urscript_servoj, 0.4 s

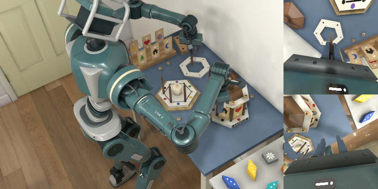R joints 108 89 -94 118 -83 102 -126, 340 -412 242, 0 0 -100, -42 -91 0, 36. L joints 87 8 -90 74 -101 91 -75, 524 6 155, 12 10 -99, -63 78 0, 10. Torso joints 405. Base. Camera -323 -1111 1413, 28 61 -74, 84 -53 -12
servoj([1.8817, 1.5520, -1.6461, 2.0551, -1.4558, 1.7752, -2.1956]) # right
rq_move(171) # right
servoj([1.5248, 0.1393, -1.5673, 1.2919, -1.7603, 1.5954, -1.3137]) # left
rq_move(231) # left
set_torso([0.405])
set_base([0.000, 0.000, 0.0000])

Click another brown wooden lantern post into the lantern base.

servoj([1.5201, -0.0349, -1.5709, 1.3360, -1.7546, 1.6330, -1.0895]) # left
rq_move(254) # left
set_base([0.000, 0.000, -0.0001])
